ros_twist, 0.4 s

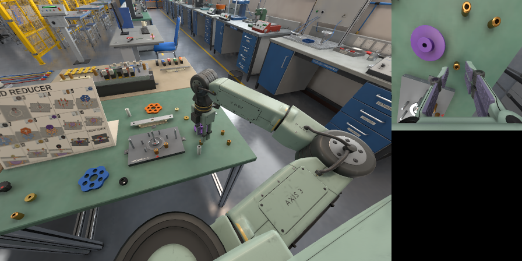R 605 -212 66, 0 0 -100, -96 -28 0, 36. Base. Camera 231 -30 522, 64 -26 -72, -38 -93 0

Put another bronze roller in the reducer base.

twist: {linear: {x: 0.001, y: 0.003, z: -0.043}, angular: {x: 0.00, y: 0.00, z: 0.00}}
gripper: {position: 0.036}
cmd_vel: {linear: {x: 0.000, y: 0.000}, angular: {z: 0.000}}
